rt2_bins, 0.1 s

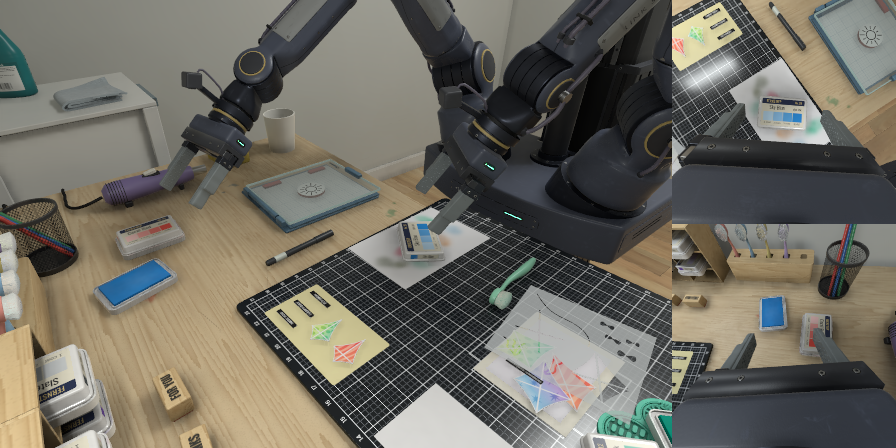R 720 -181 105, 76 16 -63, 20 -98 0, 83. L 413 57 82, 45 -32 -83, -58 -81 1, 110. Camera 851 445 417, -47 -70 -54, -82 57 -3

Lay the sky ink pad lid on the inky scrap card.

0 128 128 128 128 128 128 63 123 131 136 129 128 128 0
